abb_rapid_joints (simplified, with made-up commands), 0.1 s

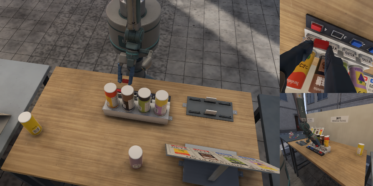R joints -12 35 138 24 -24 -15, 499 58 107, 51 -7 -86, -2 100 -8, 35. Torso joints 313. Base. Camera 1201 236 1017, -57 -10 -81, -16 99 -1
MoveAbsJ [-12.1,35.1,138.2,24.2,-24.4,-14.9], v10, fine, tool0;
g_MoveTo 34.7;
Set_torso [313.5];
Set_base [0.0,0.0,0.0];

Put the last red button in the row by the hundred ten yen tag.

MoveAbsJ [-15.6,42.7,136.4,19.9,-33.8,-3.5], v400, fine, tool0;
g_MoveTo 26.7;
Set_base [0.1,0.1,0.0];
